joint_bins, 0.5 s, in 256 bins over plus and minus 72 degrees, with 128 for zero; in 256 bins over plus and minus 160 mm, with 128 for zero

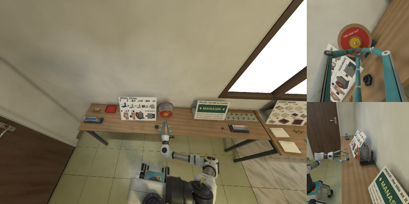R joints 37 37 -96 105 -55 -77 -69, 569 -50 887, 99 7 -10, -10 2 -99, 27, tips 0 -18 199, 18 10 199, -17 10 200. Torso joints 387. Base. Camera 66 4 1905, 60 9 -79, 14 -99 0

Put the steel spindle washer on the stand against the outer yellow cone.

128 127 127 124 122 128 132 18 128 128 128 128 128 128 128 128 128 128 128 128 128
